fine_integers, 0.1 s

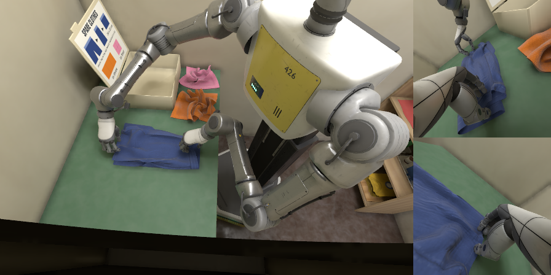R 622 -301 811, 0 0 -100, 49 87 0, 33, tips 15 27 134, 26 76 137, 6 76 135, -11 78 133. L 314 -137 820, 0 0 -100, -90 43 0, 37, tips 14 -24 134, 26 -77 137, 7 -76 135, -11 -77 132. Base. Camera 480 268 1654, -25 -43 -87, -89 45 3
62240,-30147,81122,8024,30372,9,3279,1469,2701,13412,2572,7627,13669,644,7574,13535,-1128,7823,13347,31385,-13664,81991,-16789,26541,71,3682,1420,-2377,13373,2630,-7747,13673,661,-7612,13533,-1116,-7712,13194,0,0,0

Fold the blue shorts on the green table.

62193,-30098,80894,8291,30313,21,4449,1369,2101,13412,2472,8027,13569,653,8112,13496,-1128,8123,13147,31259,-13825,82317,-16792,26543,69,4406,1371,-1936,13303,2530,-8147,13574,652,-7977,13480,-1113,-8085,13181,1,3,1
